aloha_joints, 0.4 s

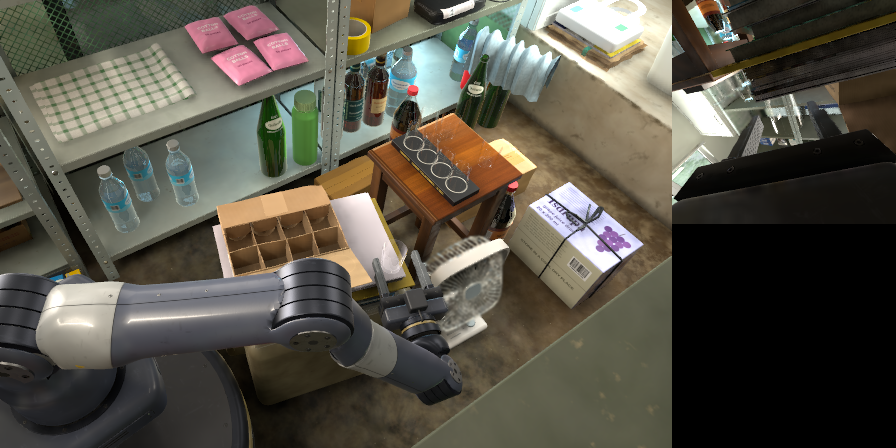R joints 38 88 49 85 101 -138, 611 -154 484, 45 89 9, -89 45 -2, 66. Torso joints 132. Base. Camera 149 -454 1298, 42 43 -80, 75 -65 5
[0.664, 1.535, 0.851, 1.492, 1.770, -2.403, 0.60, 0.132, 0.000, 0.000, 0.000]

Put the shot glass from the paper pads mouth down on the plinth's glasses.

[0.633, 1.527, 0.871, 1.513, 1.747, -2.413, 0.60, 0.132, 0.000, 0.000, 0.000]
